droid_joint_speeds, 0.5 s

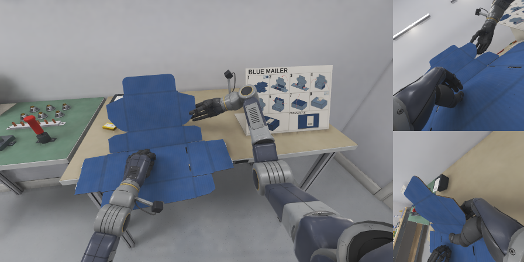R joints 19 66 -10 43 70 -85 40, 681 -145 999, -15 97 -19, 88 4 -48, 51, tips 15 14 124, 21 80 125, 4 79 125, -12 80 122, -28 82 109. L joints 48 10 -70 105 0 -20 9, 559 35 882, 73 -29 -63, -58 23 -78, 4, tips 16 -42 122, 21 -60 125, 4 -61 126, -12 -61 122, -28 -63 109. Torso joints 488. Base. Camera 115 -23 1361, 76 -20 -62, -26 -97 0

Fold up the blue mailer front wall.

[0.20, -0.72, -0.07, 1.48, -0.15, 0.11, -0.03, 0.50, 0.000, 0.000, 0.000, 0.000, -0.002, 0.000, 0.000, 0.000, 0.000, 0.000, 0.000, 0.000, 0.000, 0.000, 0.000, 0.00, 0.00, 0.00, 0.00, 0.00, 0.00, 0.00, 0.55, 0.000, 0.017, -0.002, 0.000, 0.000, 0.000, 0.000, 0.000, 0.000, 0.000, 0.000, 0.000, 0.000, 0.000, 0.000, 0.000, 0.000, 0.000, 0.000]
